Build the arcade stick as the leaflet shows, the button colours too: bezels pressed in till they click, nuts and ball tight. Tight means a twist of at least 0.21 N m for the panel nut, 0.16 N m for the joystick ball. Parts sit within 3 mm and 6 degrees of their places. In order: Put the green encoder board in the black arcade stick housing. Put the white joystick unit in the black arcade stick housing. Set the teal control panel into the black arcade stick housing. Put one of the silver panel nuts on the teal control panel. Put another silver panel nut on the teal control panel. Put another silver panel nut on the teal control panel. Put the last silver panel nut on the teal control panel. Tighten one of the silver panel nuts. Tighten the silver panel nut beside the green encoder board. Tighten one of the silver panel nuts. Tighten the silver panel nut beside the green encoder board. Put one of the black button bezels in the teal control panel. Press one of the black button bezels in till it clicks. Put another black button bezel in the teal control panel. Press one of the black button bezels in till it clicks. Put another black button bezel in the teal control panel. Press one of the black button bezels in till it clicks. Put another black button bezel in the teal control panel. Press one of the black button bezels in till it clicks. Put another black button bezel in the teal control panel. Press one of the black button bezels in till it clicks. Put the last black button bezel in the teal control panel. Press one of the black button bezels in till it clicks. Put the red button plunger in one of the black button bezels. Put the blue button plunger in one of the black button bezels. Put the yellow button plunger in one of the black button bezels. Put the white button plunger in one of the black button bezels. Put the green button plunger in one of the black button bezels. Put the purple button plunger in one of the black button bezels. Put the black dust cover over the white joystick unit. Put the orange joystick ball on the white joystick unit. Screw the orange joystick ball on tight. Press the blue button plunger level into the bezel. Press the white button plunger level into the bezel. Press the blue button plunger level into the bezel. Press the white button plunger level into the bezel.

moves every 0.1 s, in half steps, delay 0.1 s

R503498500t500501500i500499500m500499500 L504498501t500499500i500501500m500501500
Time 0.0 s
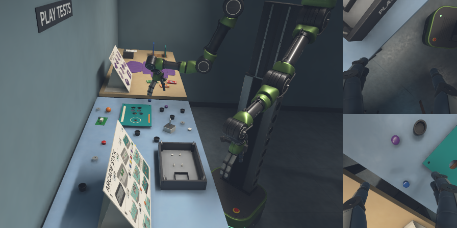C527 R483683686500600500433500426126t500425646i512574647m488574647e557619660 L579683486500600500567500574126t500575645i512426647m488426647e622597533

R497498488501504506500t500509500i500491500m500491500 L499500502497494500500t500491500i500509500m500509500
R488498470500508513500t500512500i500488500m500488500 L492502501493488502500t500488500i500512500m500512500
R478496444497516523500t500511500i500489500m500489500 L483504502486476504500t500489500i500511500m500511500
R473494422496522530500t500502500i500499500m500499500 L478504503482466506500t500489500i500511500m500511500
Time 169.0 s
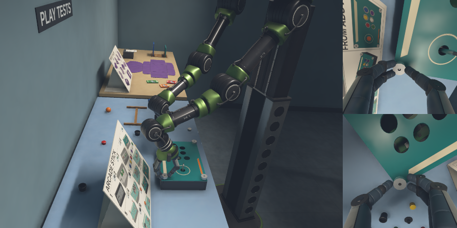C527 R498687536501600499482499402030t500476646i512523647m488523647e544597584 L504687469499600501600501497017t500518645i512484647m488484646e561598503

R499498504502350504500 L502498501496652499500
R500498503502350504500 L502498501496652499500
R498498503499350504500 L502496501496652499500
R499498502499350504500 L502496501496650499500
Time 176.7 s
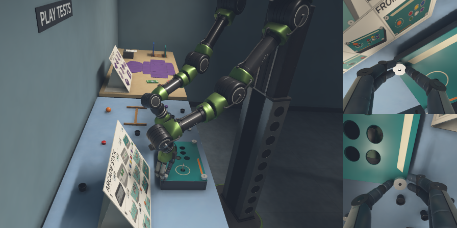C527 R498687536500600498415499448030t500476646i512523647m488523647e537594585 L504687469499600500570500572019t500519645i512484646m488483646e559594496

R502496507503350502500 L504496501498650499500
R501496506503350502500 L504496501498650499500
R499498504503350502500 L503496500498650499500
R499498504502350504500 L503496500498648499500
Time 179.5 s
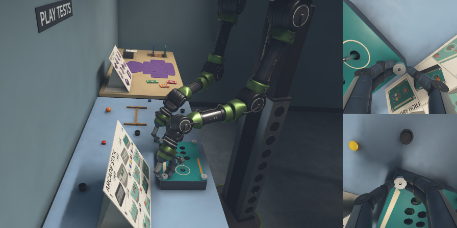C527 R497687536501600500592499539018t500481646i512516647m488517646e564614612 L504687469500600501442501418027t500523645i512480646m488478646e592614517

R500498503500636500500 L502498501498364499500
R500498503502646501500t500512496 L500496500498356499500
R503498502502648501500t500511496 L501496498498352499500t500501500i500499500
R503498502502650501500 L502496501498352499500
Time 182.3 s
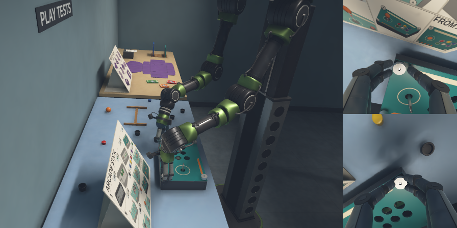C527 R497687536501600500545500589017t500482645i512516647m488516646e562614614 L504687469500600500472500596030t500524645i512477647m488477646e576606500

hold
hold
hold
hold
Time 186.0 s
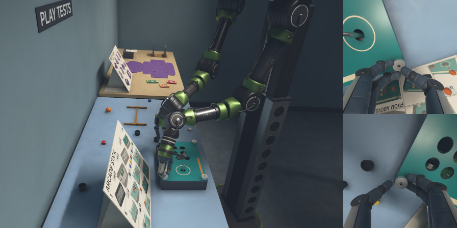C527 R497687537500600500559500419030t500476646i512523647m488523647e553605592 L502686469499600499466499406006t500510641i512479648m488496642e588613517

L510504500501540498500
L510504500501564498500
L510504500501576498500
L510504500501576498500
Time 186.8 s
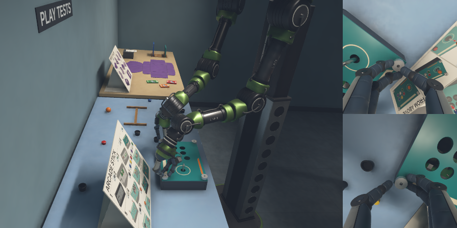C527 R498687537500600500559500419030t500476646i512523647m488523647e553605592 L503686469499600500419499441003t500510641i512480648m488500641e594614517

Lm500502499
hold
hold
L502500501500500500500
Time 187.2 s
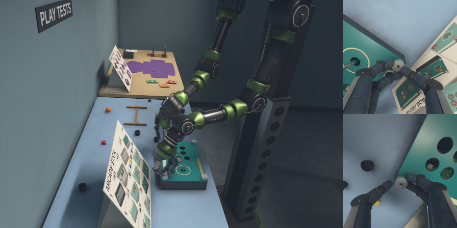C527 R497687537500600500559500419030t500476646i512523647m488523647e553605592 L503686469500600500418500442003t500510642i512480648m488500641e594614517

hold
hold
Lt500485493m500503499
L502498501
hold
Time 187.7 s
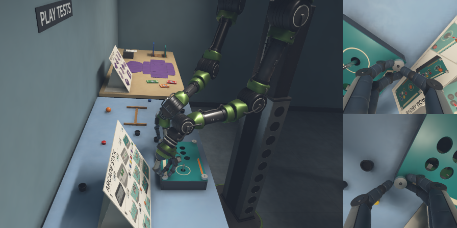C527 R498687537500600500559500419030t500476646i512523647m488523647e553605592 L503686469500600500418500442002t500510642i512480648m488500641e594614517

hold
hold
L502498501500500500500t500484492i500524491
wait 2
Lt500487494i500521493m500501500
hold
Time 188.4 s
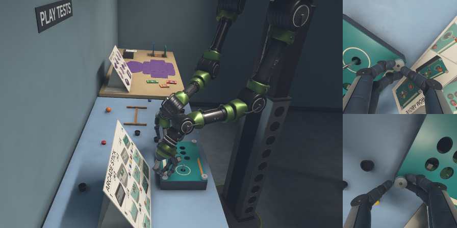C527 R498687537500600500559500419030t500476646i512523647m488523647e553605592 L503685469500600500418500442001t500510643i512482647m488500641e594614517

R500500503500502500500t500505500i500494500m500495500 L502502501t500488494i500519493m500499500
R500500503500504500500 L506508499499496502500t500499499i500508497m500490503
R500500503500510500500t500505500i500494500m500495500 L506512499499490502500t500514502i500494499m500479504
R502498501500518500500t500505500i500493499m500498500 L507512498500482500500t500520503i500488500m500473505
R502498501500532500500t500505500i500498499m500499500 L504510498502468501500t500522503i500486501m500475504
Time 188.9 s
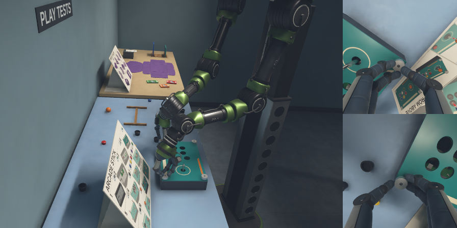C527 R498687537500600500557500418022t500480646i512519647m488520647e552604591 L503686469500600500420500440010t500515643i512482646m488493642e593614517

R502498501500554500500t500504498i500495498m500495498 L507508501502446501500t500512501i500487501m500473505
R502498501500578500500t500512495i500490496m500488496 L508508503501420498500t500504500i500495500m500472505
R502498501500604500500t500519491i500484494m500482493 L508508506501392498500i500499500m500470506
R502498501500624500500t500522489i500482493m500480492 L508508506500368497500i500502500m500470505
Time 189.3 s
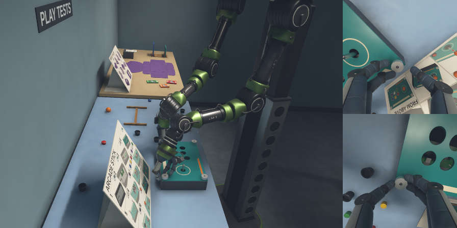C527 R498687537500600500528500404018t500482645i512516646m488519647e547600586 L503686468500600501442501418039t500531645i512469647m488482642e590614517

R502496501500636500500 L503502502497354500500m500489502
R500496503500642500500 L498494499496346499500m500507500
R500496503501644498500 L500494500496344499500m500512499
R500496503501646498500 L500494500498344499500m500510499
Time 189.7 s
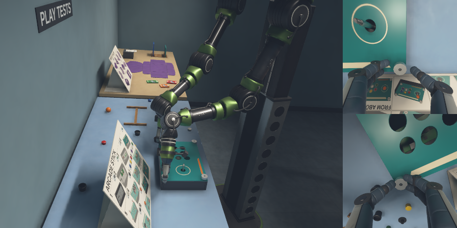C527 R498687536499600499456499410017t500483644i512515646m488518646e538594583 L504687469499600501519501402047t500531645i512471647m488463647e578609514

R500496503501646498500 L503494502500344497500m500506499
R500496503498646499500 L503492502500344497500m500503500
R500496503498646499500 L503492502500344497500
R502496504498646499500 L502492504500344497500
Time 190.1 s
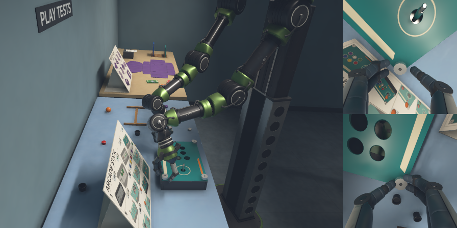C527 R498687536499600500404499470017t500483644i512515646m488518646e537597590 L504687469499600500587501451043t500531645i512471647m488471647e564601506

R502496504498646499500 L503492505502344497500
R502496504498646499500 L503492505504344498500
R502496504498646499500 L505492504503344500500
R502496504498646499500 L503492505503344500500
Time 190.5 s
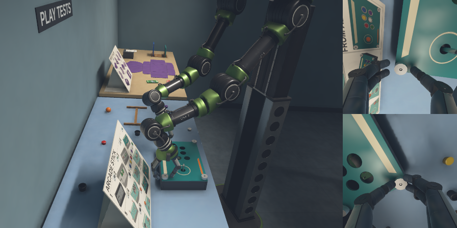C527 R498687536499600501413499549016t500483644i512515646m488518646e545606602 L503687469499600499594501535043t500531645i512471647m488471647e558594498

R503496505497646500500 L503492505503346500500
R503496505497634500500 L503494505503346500500
R503496505497608500500i500487494m500480492 L502494504502344501500
R503496505497574500500 L501494506502344501500
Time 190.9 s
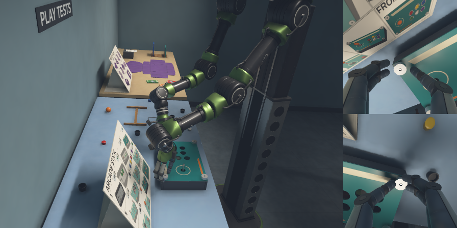C527 R497687536500600501472499596016t500483644i512513646m488518646e556612611 L504687469501600499534501594043t500531645i512471647m488471647e567600497

R505496504497542500500 L501494506502344504500
Ri500489496 L501494506502350504500
R506496502499508502500 L500494503502366504500
Rt500520491i500492497m500478491 L500494503502394504500
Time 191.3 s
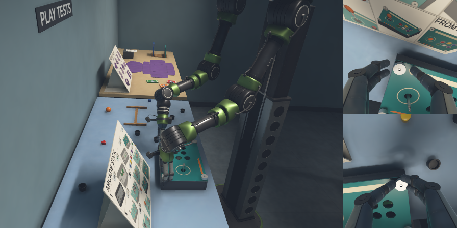C527 R497687536501600500497500600014t500484644i512510645m488519647e558613612 L503686469501600499451501587043t500531645i512471647m488471647e581609504

L500496503500434503500
R509496502
hold
hold
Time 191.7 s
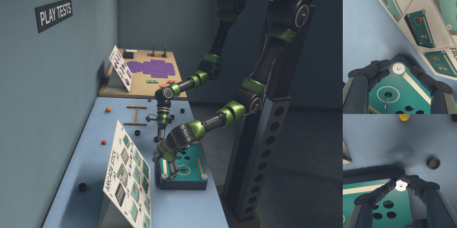C527 R497687536500600500497500600014t500484644i512510645m488519647e558613612 L503686469501600501423500564043t500531645i512471647m488471647e586611507

hold
R507496501500520500500 L503496502499500502500
R506496502500542500500
R506496502500554500500
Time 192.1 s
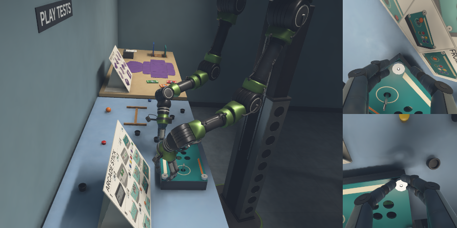C527 R497687536500600500502500600013t500484644i512510645m488519647e559613613 L503686469500600500422500563043t500531645i512471647m488471647e586611507

R507496501499552502500m500476490
R507496501499538502500
R508496499t500518492i500495498m500475489
hold
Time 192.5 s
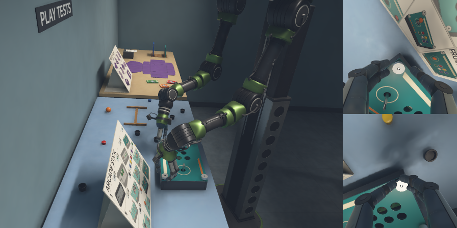C527 R497687536500600500528500596012t500485643i512508645m488521647e561614614 L503686469500600500422500563043t500531645i512471647m488471647e586611507

hold
L503498500
Ri500497498m500473488
L503500500t500495500i500505500m500505500
L502504501
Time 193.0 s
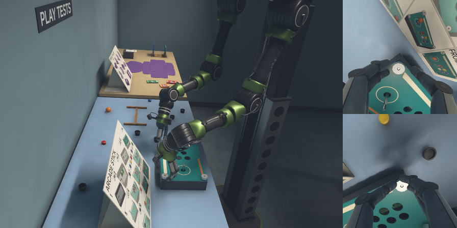C527 R497687536500600500529500596012t500485643i512508645m488521647e562614614 L503686469500600500422500563041t500530645i512471647m488472647e586611507

L502506501t500495500i500505500m500505500
Lt500495500i500505500m500505500
L504500501t500495500i500505500m500505500
L504498501t500495500i500505500m500505500
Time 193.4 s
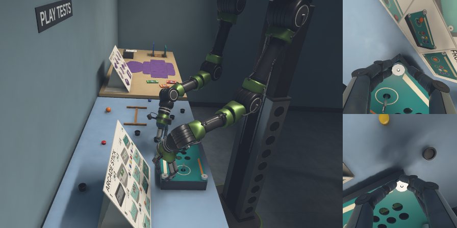C527 R497687536500600500529500596012t500485643i512508645m488521647e562614614 L503687469500600500422500563029t500523645i512478647m488478647e586611507

Lt500495500i500505500m500505500
Lt500495500i500505500m500505500
Lt500495500i500505500m500500499
R507496498498502499500 Lt500500499i500505500
Lt500496499i500503499m500505499
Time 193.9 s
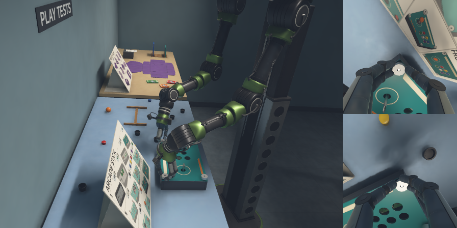C527 R497687536500600500529500596012t500485643i512508645m488521647e562614614 L503687469500600500422500563020t500519646i512483647m488480647e586611507

Lt500488495i500509496m500512497
Lt500483493i500513494m500516495
Ri500498499m500472488 L502498501500508500500
L503498502500518500500
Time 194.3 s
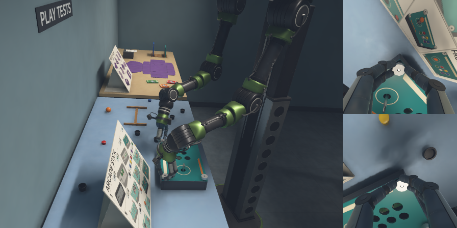C527 R497687536500600500529500596012t500486643i512508645m488521647e561614614 L503687469500600500423500563017t500517645i512484646m488482646e586611507

L503496502500526500500i500511496
L503496502502528501500t500483493i500513495m500515495
L503496502502528501500t500480491i500515494m500517494
L503498502500528500500t500478490i500517493m500519493
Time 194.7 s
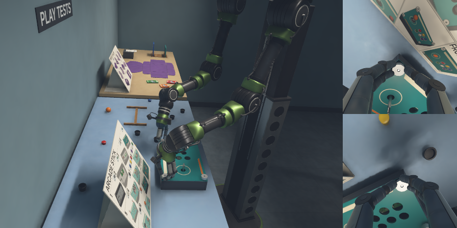C527 R497687536500600500529500596012t500486643i512508645m488521647e561614614 L503687469500600500432500574017t500517645i512485646m488482646e584610505

Rt500517493m500471487 L504498501500524500500
L506496502500518500500i500515494
L506496502500514500500i500514494
L506498502500512500500
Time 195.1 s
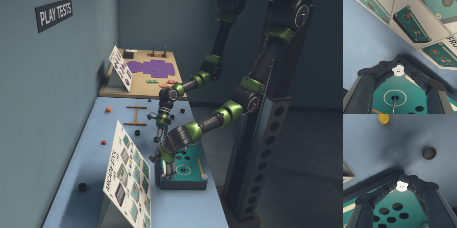C527 R497687536500600500529500596012t500486644i512508645m488521647e562614614 L503687469500600500441500580016t500517644i512486645m488482647e582609504

L506498502500510500500
L506498502500510500500
L504498501500510500500
L504498501500512500500
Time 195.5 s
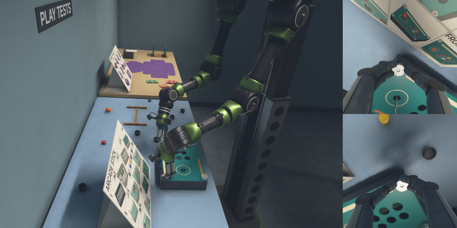C527 R497687536500600500529500596012t500486644i512508645m488521647e562614614 L503687469500600500445500583016t500517644i512486645m488482647e581608503

L504496501500512500500
L504496501500512500500
L504498501500510500500
Ri500499500m500471486 L503498500500512500500
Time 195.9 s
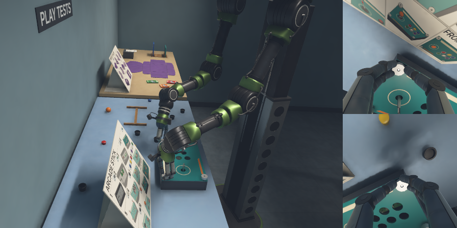C527 R497687536500600500529500596012t500486644i512508645m488521647e562614614 L503687470500600500450500586016t500517644i512485646m488483646e580608503

L503498500499516502500
L503498500499522502500
L503498500499526502500
L503498500500528500500
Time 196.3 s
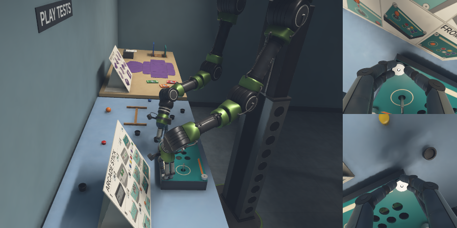C527 R497687536500600500529500596012t500485644i512508646m488521647e561614614 L503687470500600500459500591016t500517644i512485646m488483646e579607502

L503498500500524500500
L501498498500518500500
L501498498500514500500
L501498498500512500500
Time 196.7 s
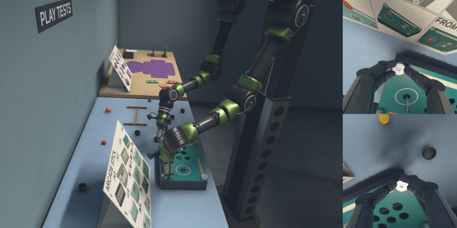C527 R497687536500600500529500596012t500485644i512508646m488521647e561614614 L504687470500600500469500595016t500517644i512484646m488484646e577606501

L501498498500512500500
L498498499499510502500
L498498499499512502500
L498496499499512502500
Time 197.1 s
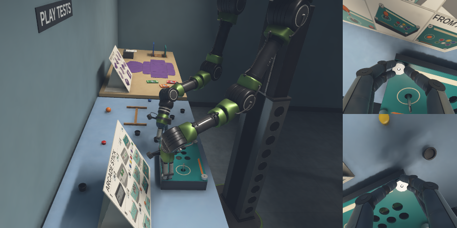C527 R497687536500600500529500596012t500485644i512508646m488521647e561614614 L504687470500600500474500596016t500517644i512484646m488484646e576605500

R503498500500500500500 L503498500500498500500i500518493m500515493
hold
hold
Rt500517493m500470485
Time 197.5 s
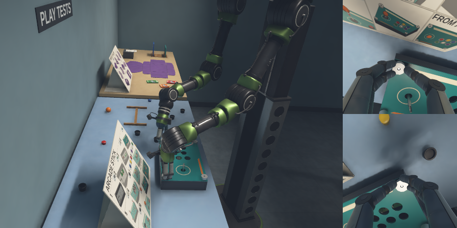C527 R497687536500600500528500596012t500485644i512508646m488521647e561614614 L504687470500600500473500596016t500517644i512484646m488485646e576605500

hold
Rt500511496i500500499m500480492 Lt500486494i500512496m500510496
R503498500499498502500t500503499i500500499m500495499 L498498499499498502500t500497499i500503499m500502499
R503498500499492502500t500499500i500501500m500501500 L497498498499492502500t500501500i500499500m500499500
R503498500500484500500t500498500i500503500m500502500 L497496498499484502500t500502500i500497500m500498500
R503490500500480500500t500496500i500504501m500503500 L498490499500480500500t500503500i500496500m500497500
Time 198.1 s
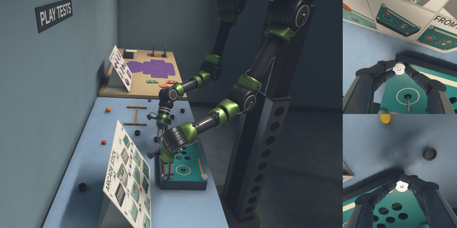C527 R497687536500600500525500597016t500484644i512509645m488523647e561614614 L504687469500600500469500595020t500520645i512482646m488483646e577606501

R503470500500482500500t500494500i500508501m500505500 L500470500500484500500t500505500i500494500m500494500
R505452509t500485501i500523501m500513500 L499450507500488500500t500515500i500486500m500484500
R510452539500490500500t500485501i500528500 L499438533500490500500i500487500m500484500
R514464572500490500500t500488501i500519500m500506500 L496440563500488500500m500488500
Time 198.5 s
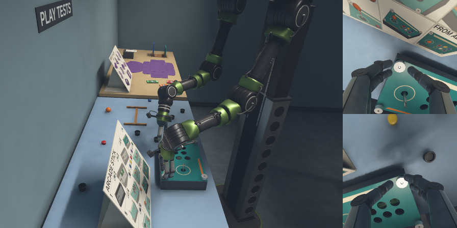C527 R497682537500600500517500599041t500472645i512527647m488533647e562614615 L503681470500600500461500592043t500531645i512471646m488470647e580608503

R516476605500486500500i500508500 L491452598500486500500t500504500i500495500m500495500
R518484622500486500500t500497500 L486464620500484500500m500499500
R519490630500484500500i500498500 L484476633500484500500
R521494631500484500500t500499500i500499500 L484486636500484500500
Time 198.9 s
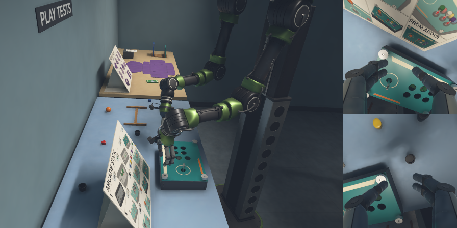C527 R500678555500600500509500600052t500465645i512535647m488534647e570616625 L501674487500600500453500588052t500535645i512467646m488466646e586612512

R522498630500484500500 L483492637500484500500
R523500631501486498500 L484498636502484501500
R523504631503486500500 L484502636502484501500
R522506630503486500500 L484506636502484501500
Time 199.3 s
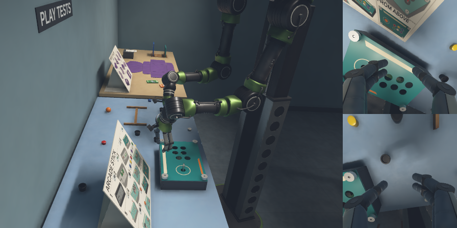C527 R503678577500600499501501600052t500465645i512534647m488534647e581617633 L498674509500600500445501584052t500535645i512467646m488466646e590614519

R522512630503484500500 L486510637502484501500
R522516630500484500500 L484514636502486501500
R522520630500486500500 L485520634502486501500
R520524629500486500500 L485526634500484500500
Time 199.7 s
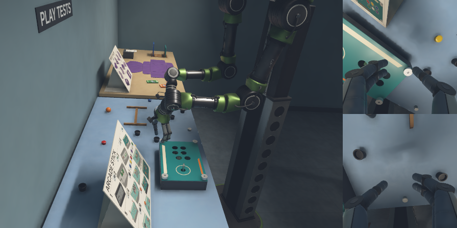C527 R506680595500600499493501600052t500465645i512534647m488534647e588616634 L495675529500600500439500579052t500535645i512467646m488466646e592614523

R521530627503486500500 L485534631502484501500
R521538624503484500500 L486542627500484503500
R521544619503484500500 L487556615500484503500
R519548607503484500500 L490564597500484503500
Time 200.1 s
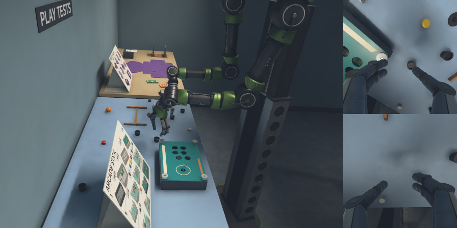C527 R510686618500600499483501599052t500465645i512534647m488534647e592616630 L492683552500600499431501573052t500535645i512467646m488466646e589614529

R514544585503486500500 L493566566502484501500
R511538560503486500500 L499556537502486501500
R507522533 L500534516
hold
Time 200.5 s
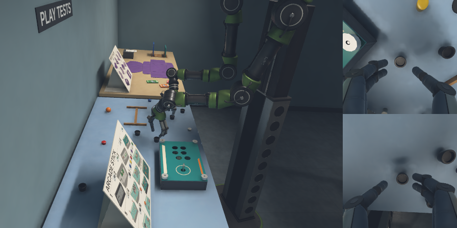C527 R511692629500600499477501597052t500465645i512534647m488534647e590616628 L491692561500600500426501567052t500535645i512467646m488466646e586613532

R502502504 L503504500
hold
hold
hold
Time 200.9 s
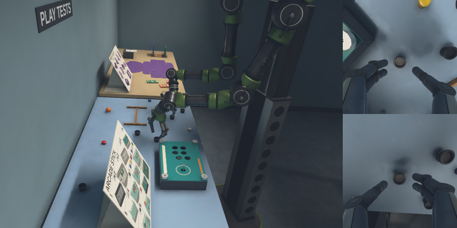C527 R511693631500600500475500597052t500465645i512534647m488534647e589616628 L491693561500600500425500567052t500535645i512467646m488466646e586613532

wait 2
R502498497 L501498498
hold
L500498497
hold
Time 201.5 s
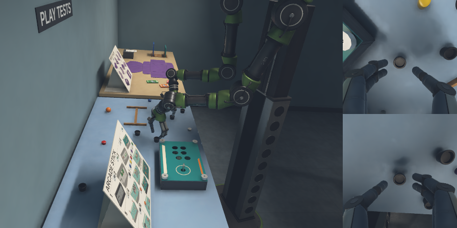C527 R511693630500600500475500597052t500465645i512534647m488534647e589616628 L491693561500600500425500567052t500535645i512467646m488466646e586613532

L501498498
hold
hold
L500514500500498500500t500495500i500504500m500505500
L498528499
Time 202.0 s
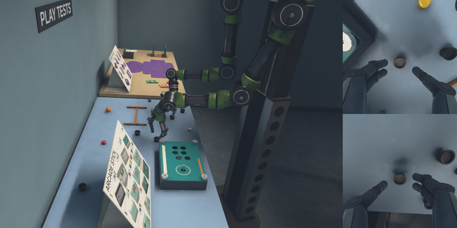C527 R511693630500600500475500597052t500465645i512534647m488534647e589616628 L491693561500600500425500567051t500535645i512467646m488466647e585613532

L498538499i500504500m500505500
L498534499t500496500i500504500m500505500
L501524498t500496500i500504500m500505500
Lt500496500i500504500m500505500
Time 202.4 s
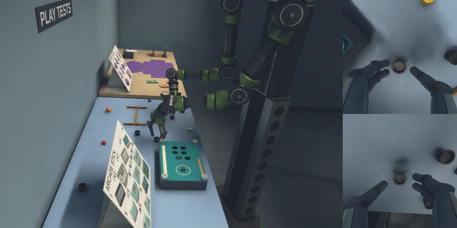C527 R511693630500600500475500597052t500465645i512534647m488534647e589616628 L490699561500600500425500566040t500529645i512472646m488472647e582612533

Lt500496500i500504500m500505500
Lt500496500i500504500m500505500
Lt500496500i500504500m500505500
Lt500496500i500504500m500505500
